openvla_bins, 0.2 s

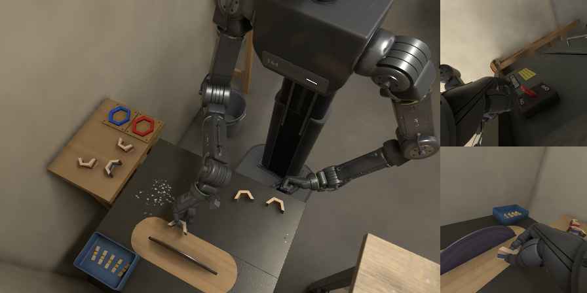R -106 238 918, 1 86 50, -100 4 -5, 0, tips 14 32 105, 15 48 105, 6 38 52, -9 36 47, -18 35 43. L 218 186 1103, -66 75 -10, 72 59 -35, 0, tips 28 -65 79, 24 -92 102, 4 -33 53, -8 -31 49, -19 -31 46. Base. Camera 1878, -2 -49 -87

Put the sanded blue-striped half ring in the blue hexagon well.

109 101 132 128 128 128 0 128 128 128 128 128 128 128 128 128 128 128 128 128 128 128 128 128 128 128 128 128 0 128 128 128 128 128 128 128 128 128 128 128 128 128 128 128 128 128 128
